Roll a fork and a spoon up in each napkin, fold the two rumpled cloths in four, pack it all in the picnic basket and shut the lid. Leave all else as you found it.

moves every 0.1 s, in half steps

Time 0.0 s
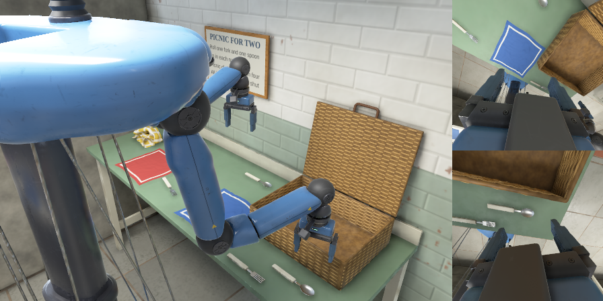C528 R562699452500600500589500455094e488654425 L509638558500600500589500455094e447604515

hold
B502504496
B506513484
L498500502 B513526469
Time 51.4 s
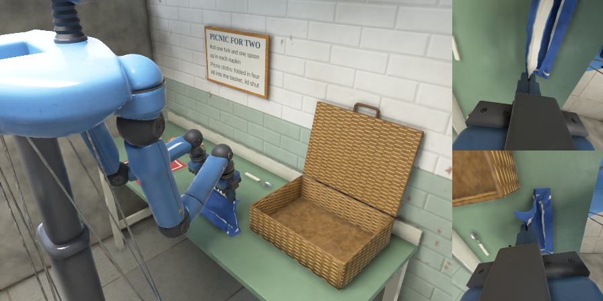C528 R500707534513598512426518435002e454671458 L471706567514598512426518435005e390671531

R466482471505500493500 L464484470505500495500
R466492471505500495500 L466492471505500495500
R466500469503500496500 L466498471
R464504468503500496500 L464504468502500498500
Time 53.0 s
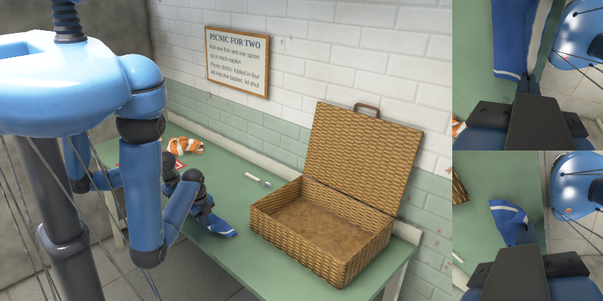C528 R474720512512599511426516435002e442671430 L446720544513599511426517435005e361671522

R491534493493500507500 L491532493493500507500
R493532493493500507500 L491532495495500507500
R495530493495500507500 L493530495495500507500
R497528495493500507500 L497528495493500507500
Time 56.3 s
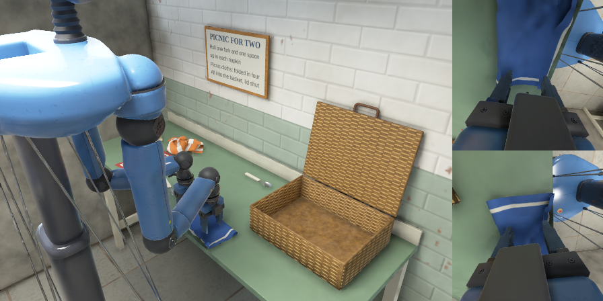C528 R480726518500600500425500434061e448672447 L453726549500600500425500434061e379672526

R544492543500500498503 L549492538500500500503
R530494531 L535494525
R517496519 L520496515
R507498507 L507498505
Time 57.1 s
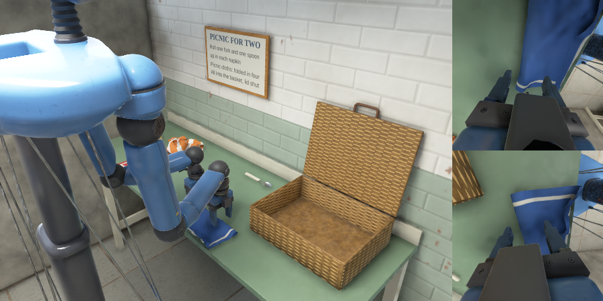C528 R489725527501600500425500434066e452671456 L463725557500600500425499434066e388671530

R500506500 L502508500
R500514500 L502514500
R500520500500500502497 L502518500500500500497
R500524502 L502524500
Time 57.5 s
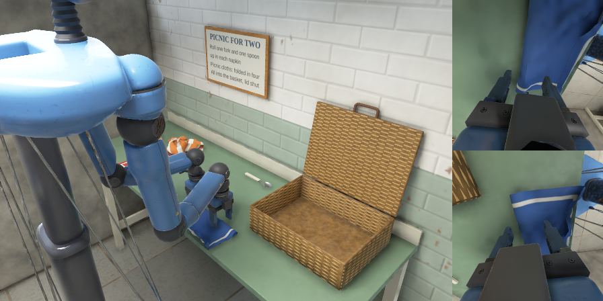C528 R489728527500600499425500434066e453671456 L463728557500600500425499434066e389671530

R498528502502502500500 L502528502
R498526502 L502526502
R498520500 L502522500
R500514500 L502516500502500498500
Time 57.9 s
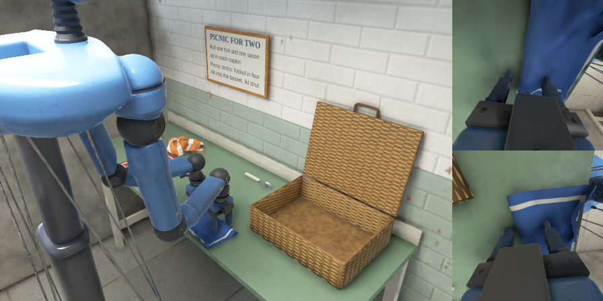C528 R489733528500600500425500434063e452671456 L464734557500600500425499434063e389671530

R500510500 L500508500
L500504500
hold
hold
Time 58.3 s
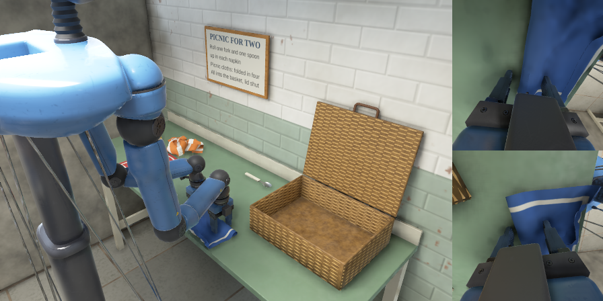C528 R489735528500600500425500434063e453671456 L464735557500600501425501434063e389671530

hold
R500500500500500500497 L500498500500500500497
hold
hold
R500498500500500500497
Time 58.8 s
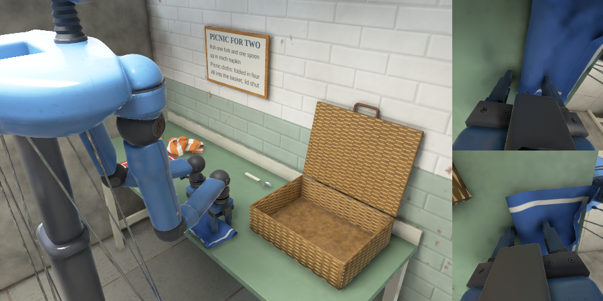C528 R489735528500600500425500434057e453671456 L464735557500600501425501434060e389671530

hold
R500500500500500500497 L498500498500500500497
hold
R500500500500500500497 L500500500500500500497
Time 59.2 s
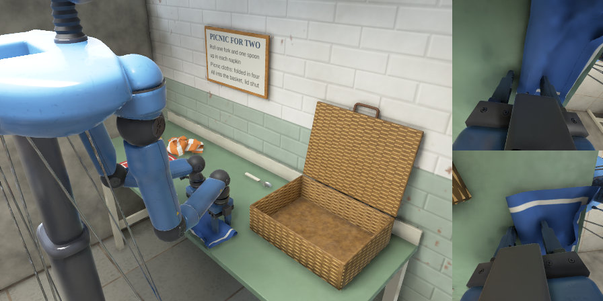C528 R489735528500600500425500434054e453671456 L464735557500600501425501434057e389671530

hold
R500498500500500500497 L500500500500500500497
hold
R498500500500500500497 L500500500500500500497
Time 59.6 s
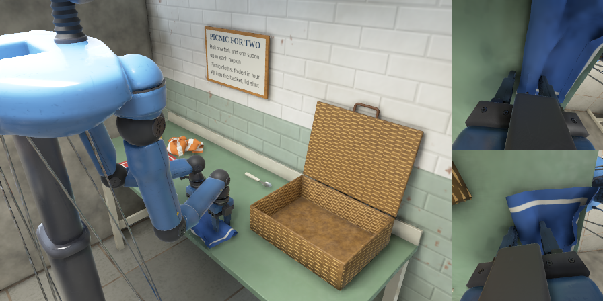C528 R489735528500600500425500434048e453671456 L464735557500600501425501434051e389671530

hold
R500500500500500500497 L500498500500500500497
hold
R500498500500500500497 L500500500500500500497
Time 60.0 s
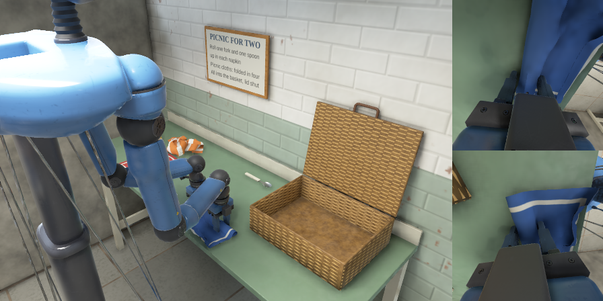C528 R489735528500600500425500434039e453671456 L464735557500600501425500434042e389671530

hold
R500500500500500500497 L500500500500500500497
hold
R500500500500500500497 L498498500500500500497
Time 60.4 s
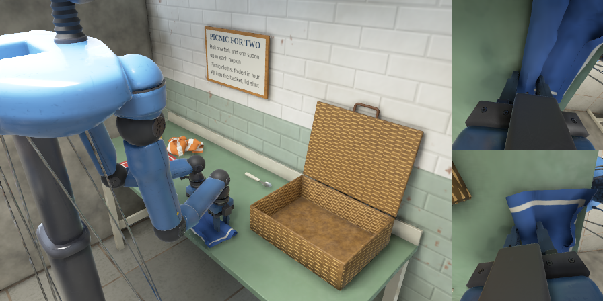C528 R489735528500600500425500434035e453671456 L464735557500600500425500434036e389671530

hold
R500500500500500500497 L500500500500500500497
hold
L500500500500500500497
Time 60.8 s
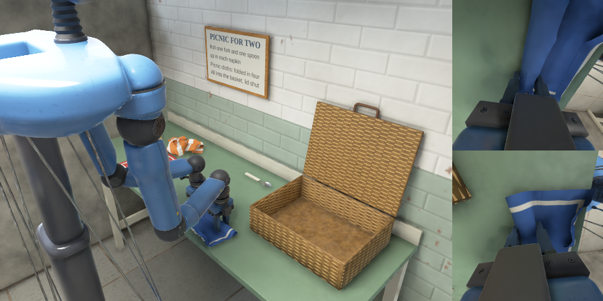C528 R489735528500600500425500434035e453671456 L464735557500600500425500434030e389671530

hold
L500500500500500500497
hold
L500500500500500500497
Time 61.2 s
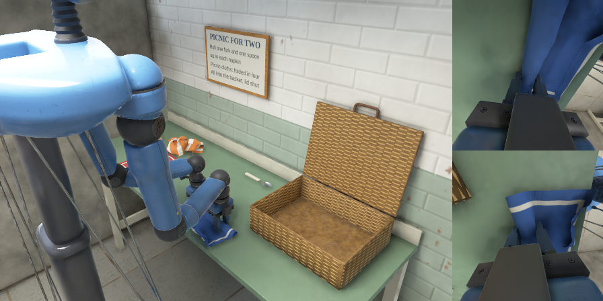C528 R489735528500600500425500434035e453671456 L464735557500600500425500434027e389671530

hold
L500500500500500500497
hold
L498498498500500500497
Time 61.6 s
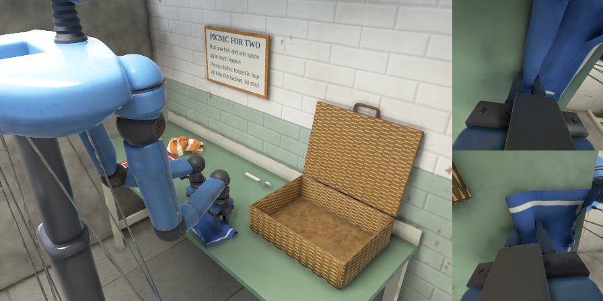C528 R489735528500600500425500434035e453671456 L464735557500600501425501434022e389671530

hold
L500500500
hold
hold
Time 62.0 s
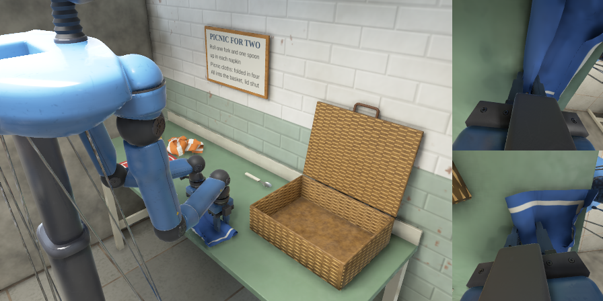C528 R489735528500600500425500434035e453671456 L464735557500600500425500434021e389671530

hold
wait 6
R500496498 L500496500
R500490500 L500490500
R500484500 L502484500500498500500
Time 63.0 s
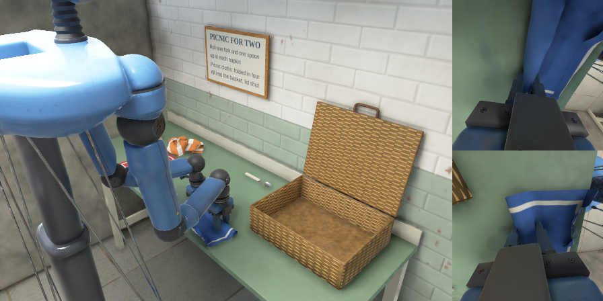C528 R489734528500600500425500434035e453671456 L464734557500600500425500434021e389671530

R502478502 L502478502
R504470503 L503470505
R507464505 L507464507
R511462508 L511460510
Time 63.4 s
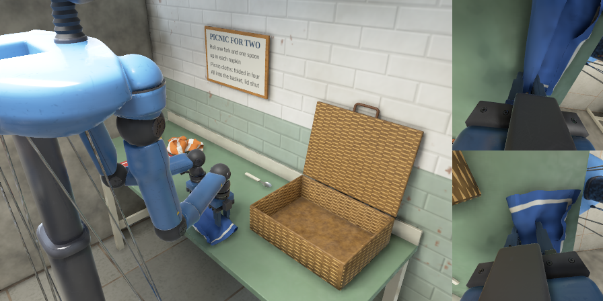C528 R490727529500600500425500434035e453671457 L465728558500600500425500434021e390671530

R514460512 L514458512
R520456515 L520454517498498500500
R521452519 L521454519
R521452519 L521454519
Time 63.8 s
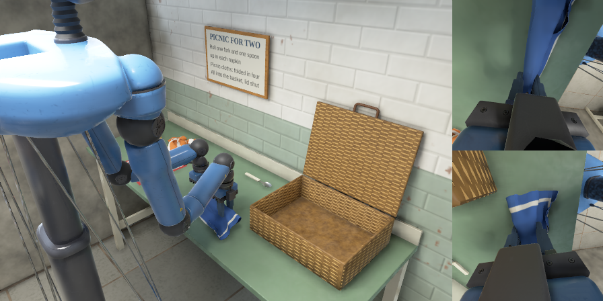C528 R494718532500600500425500434035e456670462 L469718561501600499425500434021e395670533

R521452519 L519454519
R520458517 L518458517
R516466513 L516464513
R511474510 L511474510
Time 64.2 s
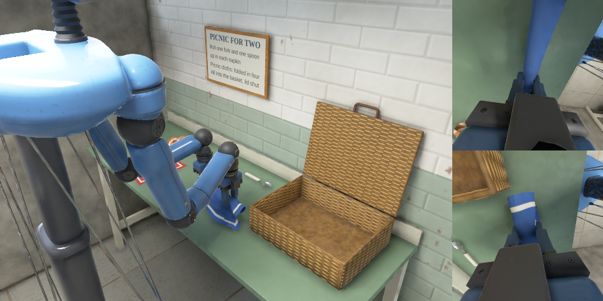C528 R498709536500600500425500434035e460668468 L473709565500600499425500434020e401668536

R505484505 L507484505
R502492502 L504492503
hold
hold
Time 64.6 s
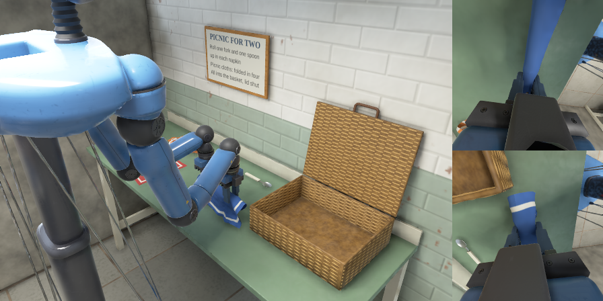C528 R499706537500600500425500434035e461668469 L474706566500600499425500434020e402667536

hold
hold
hold
hold
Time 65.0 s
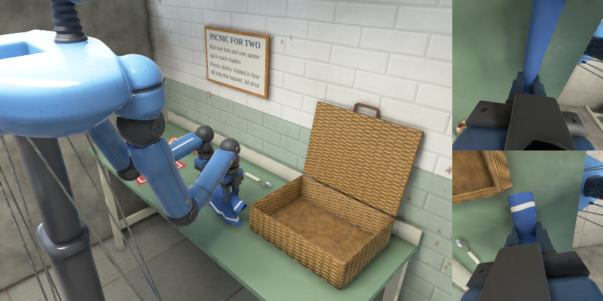C528 R499706537500600500425500434035e461668469 L474706566500600499425500434020e402667536

hold
hold
hold
hold
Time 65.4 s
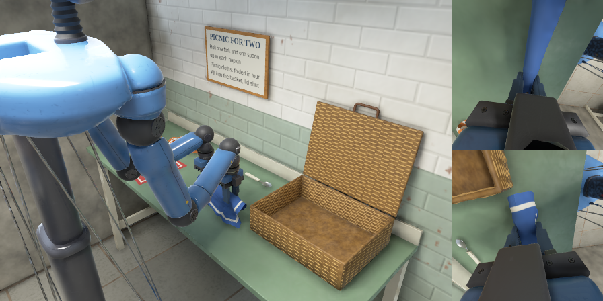C528 R499707537500600500425500434035e461668469 L474706566500600499425500434020e402667536

hold
hold
hold
R498502498500498500500 L498502498
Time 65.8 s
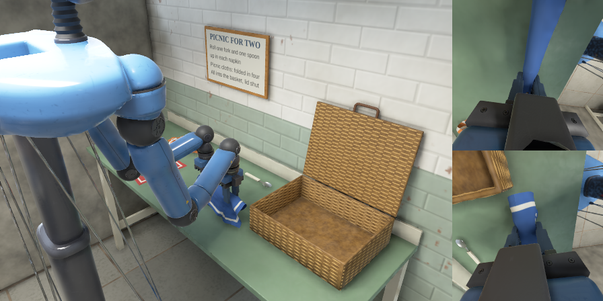C528 R499707537500600500425500434035e461668469 L474707566500600499425500434020e402667536

R498506498 L496506497
R495512495 L495512495502500500500
R491516493 L493518493
R487520490 L489522490
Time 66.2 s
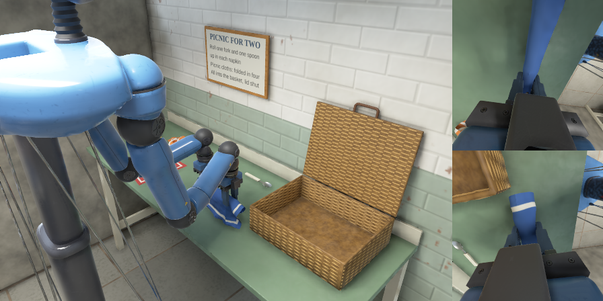C528 R498710535500600500425500434035e460668467 L473710565500600500425500434020e401668535

R486522488 L488522488
R484522486 L484522486
R482520485 L482520485
R480520485 L482520483
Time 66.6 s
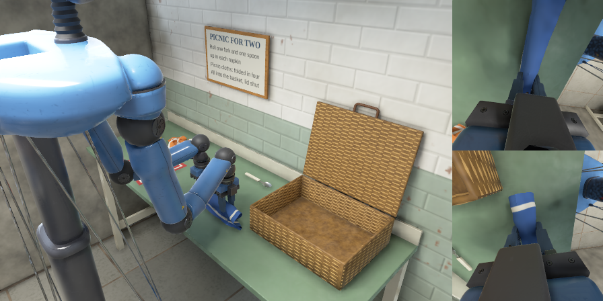C528 R494715532500600500425500434035e457670463 L469715561500600500425500434020e396669533

R480520485 L482520483
R482520485 L482520485
R482520483 L482520483
R480520483 L482520483
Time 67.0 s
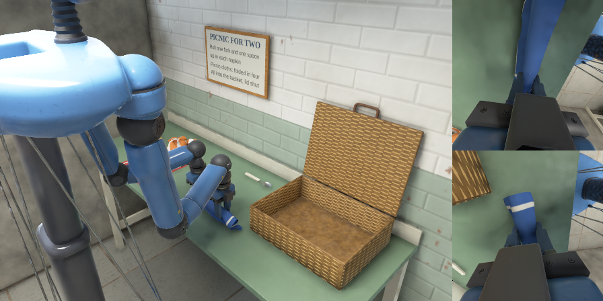C528 R490720529500600500425500434035e454671459 L465720558500600500425500434020e391671531

R480520483 L482520485
R482520483 L482520485
R482520483498498502500 L482520483
R480520483 L482520483
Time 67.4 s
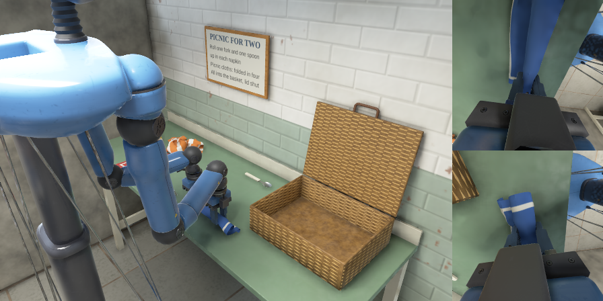C528 R486724525500600499425499433035e451672454 L461724554500600500425500434020e386672529

R480520483500500500500 L482520485
R482520485 L482520485
R480520483 L482520483
R482518483 L482520483
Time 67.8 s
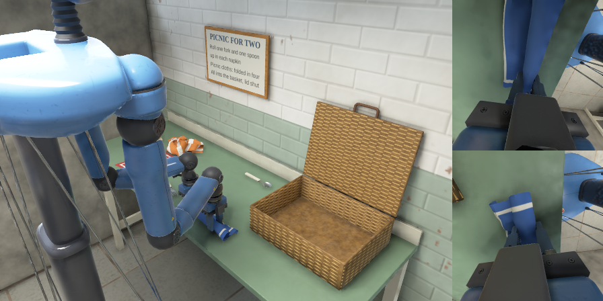C528 R482729521500600499425500434035e449672449 L457729551500600500425500434020e381672527

R482518485 L484520486
R484518487 L484518487
R486516488 L486516488
R488512488 L488512488
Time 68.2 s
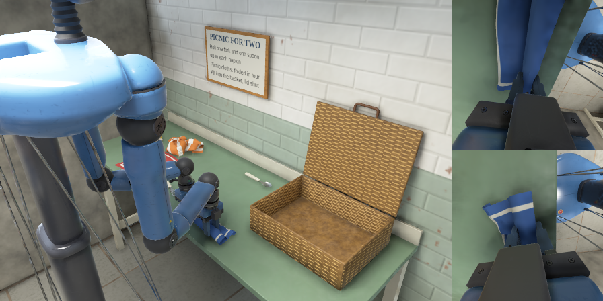C528 R478733518500600499425499433035e447672445 L453733548500600500425500434020e377672525

R491510491 L491510493
R493506495 L495506495
R494504497 L496504497
L498504498
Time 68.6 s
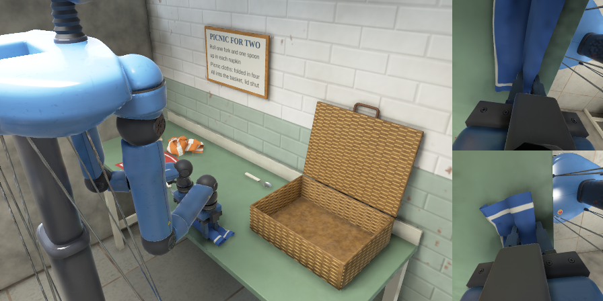C528 R477734517500600500425500434035e446672444 L452734547500600500425500434020e376672525

hold
R500500500
hold
hold
L500500500
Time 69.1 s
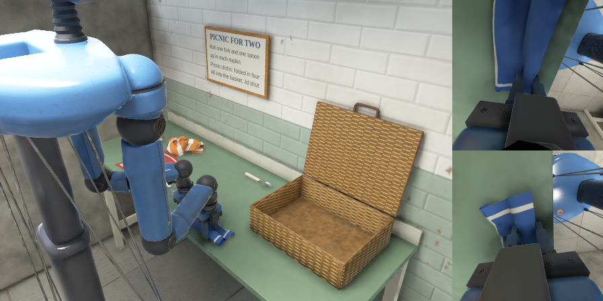C528 R477734517500600500425500433035e446672444 L452734547500600500425500434020e375672525

hold
hold
hold
L500500500
hold
hold
hold
R500500500500500500515 L500500500500500500518
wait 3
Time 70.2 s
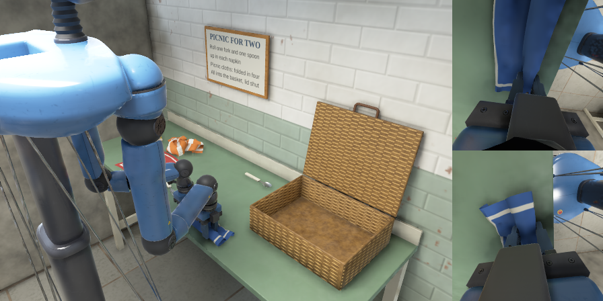C528 R477734517500600500425500433035e446672444 L452734547500600500425500434020e376672525

hold
hold
hold
hold
R500494500 L500496500
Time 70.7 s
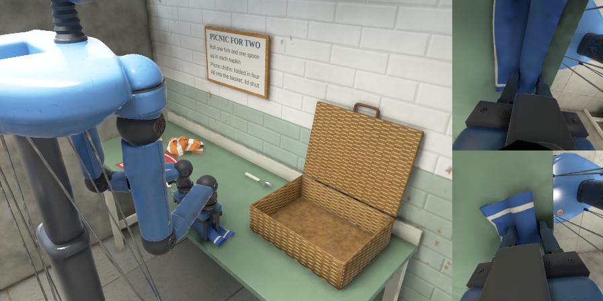C528 R477734517500600500425500433050e446672444 L452734547500600500425500434038e376672525

R500490500 L498492500
R500484500 L498486500
R500476500 L500478502
R502472502 L504472503
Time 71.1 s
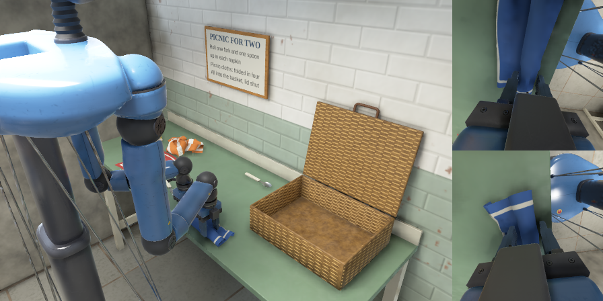C528 R477730517500600500425500433050e446672444 L452730547500600500425500434038e375672525

R507472505500502500497 L505472505500500502497
R515476510 L512476512
R522482515 L521484519
R529490522500500500496 L528492526500500500496
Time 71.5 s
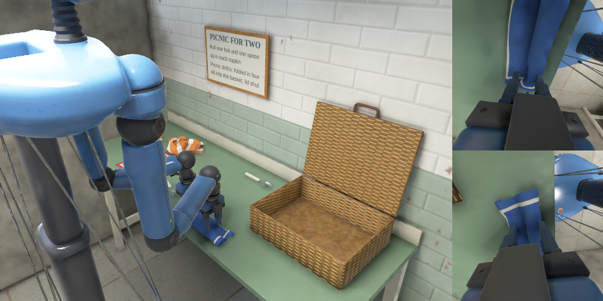C528 R481725520500600500425500434046e448672447 L456726550499600500425499434034e379672526

R534498527500500500497 L532496531500500500497
R535500525 L532498529
R529500520500500500497 L527500524500500500497
R520500513 L518500517
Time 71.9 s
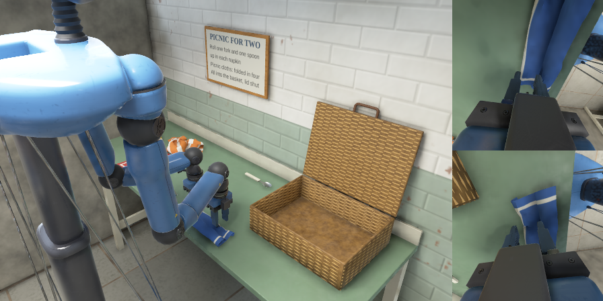C528 R488725525499600499425499434041e451672454 L462726556499600500425499434029e387671529

R511500508500500498497 L511500510502500498497
R504500503 L505500505
R500500500500500500497 L500500500500500500497
hold
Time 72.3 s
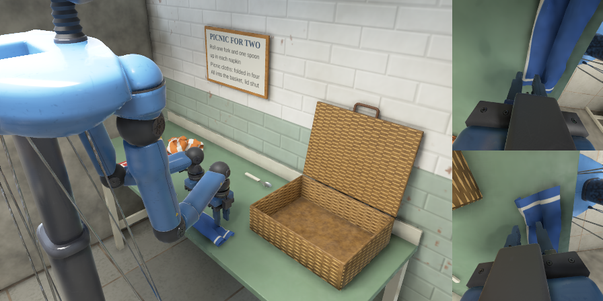C528 R489725526500600500425500434035e452671455 L463726557500600500425500434023e388671530

R500500500500500500497 L500500500500500500497
hold
R500498500500500500497 L500500500500500500497
hold
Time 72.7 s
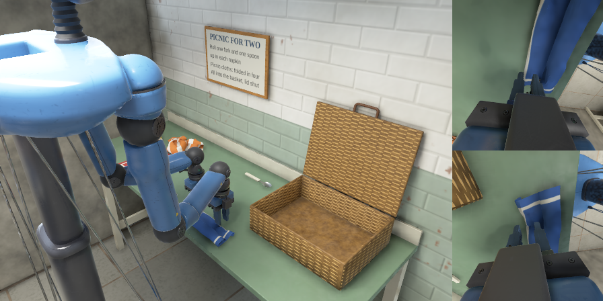C528 R489725526500600500425500434029e452671455 L463726557500600500425500434017e388671530

R500500500500500500497
R500500500
R500500500500500500497
hold
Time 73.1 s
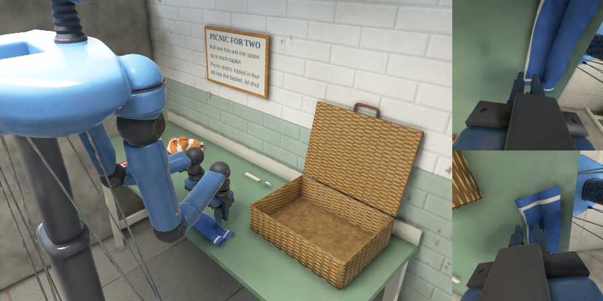C528 R489725526500600500425500434023e452671455 L463726557500600500425500434017e388671530

R500500500500500500494
R500502500 L500502500
R500506500 L500506500
R500514498 L500512498
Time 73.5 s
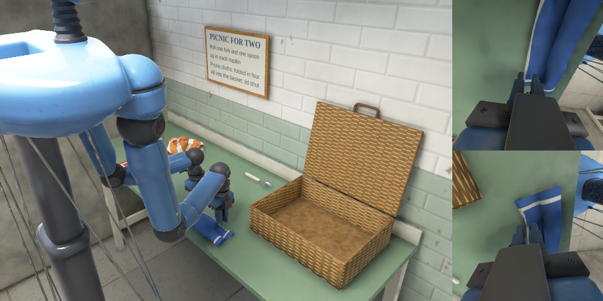C528 R489726526500600499425500434017e452671455 L463727557500600500425500434017e388671530

R503520496 L500518498
R503524496502500500500 L500522498
R503524496 L502524498500500500497
R503522496 L502522500
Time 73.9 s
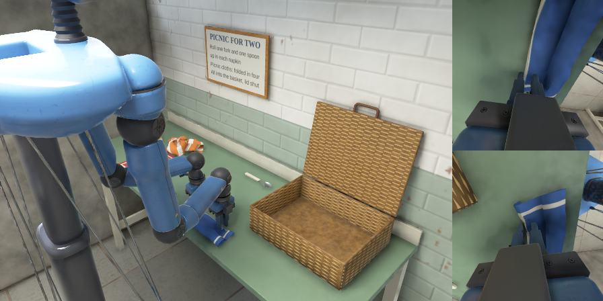C528 R490731525500600500425500434017e452672455 L464731557500600500425500434017e389671530

R502520498 L500518500
R500512500 L500512500
R500506500 L500506500
hold
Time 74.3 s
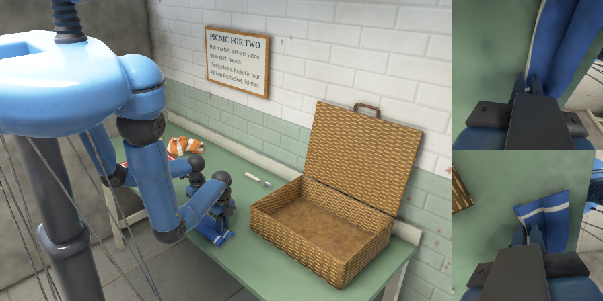C528 R490734525500600500425500434017e452672455 L464734557500600500425500434014e389671530

L500500500
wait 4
R500500498
R500502498 L500502498
L500504498
